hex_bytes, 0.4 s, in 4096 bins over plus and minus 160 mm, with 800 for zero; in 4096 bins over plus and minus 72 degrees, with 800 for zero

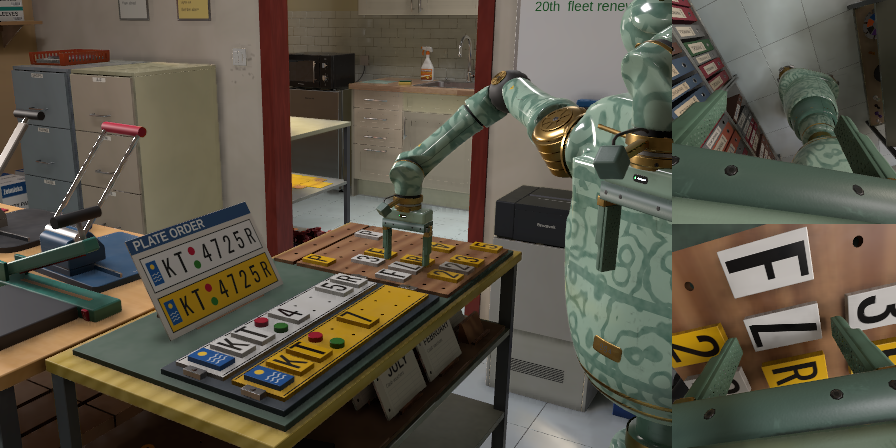R 164 575 1678, -1 100 -1, -84 0 55, 91. L 321 272 723, 0 100 0, -38 0 92, 110. Base. Camera 629, 0 28 96, 100 1 0

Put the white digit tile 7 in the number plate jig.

7F27F98478008008002C6800800800800800800000800800800
